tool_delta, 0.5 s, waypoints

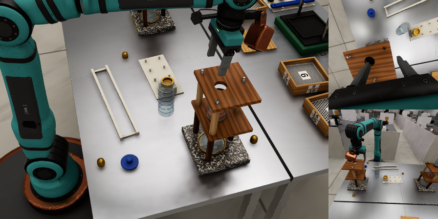R 146 665 770, -13 99 -3, -27 0 96, 74. Base. Camera 1008, 0 75 67, 100 0 0

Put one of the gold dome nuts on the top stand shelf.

R500500499 B505515500
